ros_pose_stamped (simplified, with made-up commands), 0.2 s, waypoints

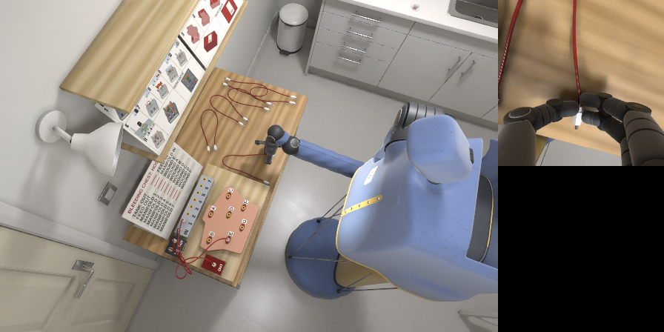R 563 -267 842, 9 -1 -100, 25 -97 3, 1, tips 0 -14 158, 15 7 160, -15 11 161. Base. Camera 389 439 2438, 14 -35 -93, -93 -37 0
pose: {position: {x: 0.5631, y: -0.2670, z: 0.8420}, orientation: {x: 0.991, y: 0.126, z: 0.043, w: 0.008}}
gripper: {position: 0.0009}
thumb: {thumb_x: 0.0000, thumb_y: -0.0142, thumb_z: 0.1580}
index: {index_x: 0.0152, index_y: 0.0072, index_z: 0.1596}
middle: {middle_x: -0.0152, middle_y: 0.0112, middle_z: 0.1610}
base: {forward: 0.0000, left: 0.0000, turn_left: 0.000}

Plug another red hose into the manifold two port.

pose: {position: {x: 0.5629, y: -0.2673, z: 0.8421}, orientation: {x: 0.991, y: 0.126, z: 0.042, w: 0.008}}
gripper: {position: 0.0000}
thumb: {thumb_x: 0.0000, thumb_y: -0.0062, thumb_z: 0.1540}
index: {index_x: 0.0152, index_y: 0.0012, index_z: 0.1566}
middle: {middle_x: -0.0152, middle_y: 0.0022, middle_z: 0.1569}
base: {forward: 0.0000, left: 0.0003, turn_left: 0.000}
